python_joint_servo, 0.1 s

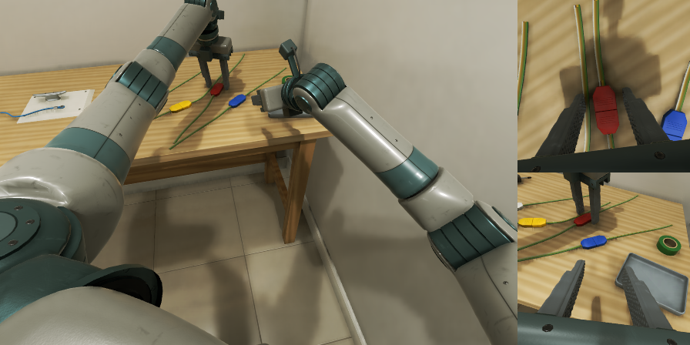R joints 65 -11 -66 83 34 -62 28, 650 359 116, 47 68 -56, 82 -57 0, 54. L joints 68 41 -32 44 45 -94 7, 756 619 17, 16 5 -98, 32 -95 0, 54. Torso joints 602. Camera 122 45 524, 55 35 -76, 54 -84 0
right.servo_j([1.127, -0.188, -1.153, 1.442, 0.600, -1.074, 0.481])
right.gripper.move(0.054)
left.servo_j([1.182, 0.720, -0.557, 0.760, 0.788, -1.639, 0.114])
left.gripper.move(0.054)
torso.move(0.602)

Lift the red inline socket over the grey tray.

right.servo_j([1.127, -0.188, -1.153, 1.441, 0.600, -1.074, 0.481])
left.servo_j([1.186, 0.717, -0.559, 0.746, 0.787, -1.634, 0.108])
left.gripper.move(0.014)
